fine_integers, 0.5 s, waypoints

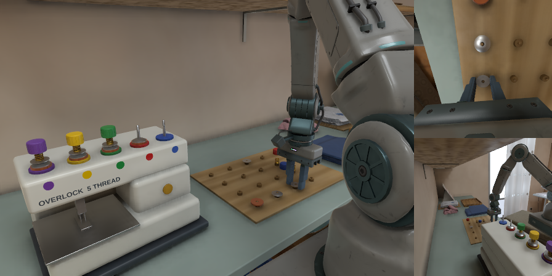R 410 -265 27, 1 0 -100, 100 8 1, 29. Base. Camera -44 329 418, 79 -51 -34, -55 -83 -2
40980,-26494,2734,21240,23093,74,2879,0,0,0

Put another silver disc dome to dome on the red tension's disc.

41372,-25312,6379,21238,23092,76,1978,-5,2,0
